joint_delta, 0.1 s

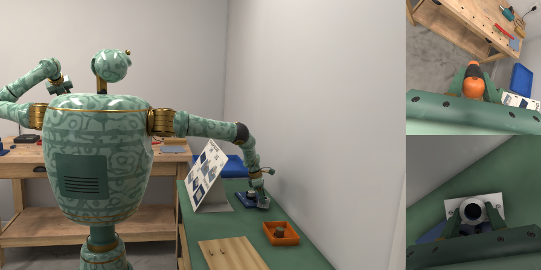R joints 74 72 -113 63 95 -61 -64, 361 -683 38, -5 -35 -94, -99 12 1, 48. L joints 86 71 -36 130 132 -132 130, 403 328 489, 65 -1 -76, 38 -86 33, 33. Torso joints 429. Base. Camera -1172 -480 686, 97 7 -21, 8 -100 4

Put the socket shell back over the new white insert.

R504504501505499495502491 L500501501501500501500468
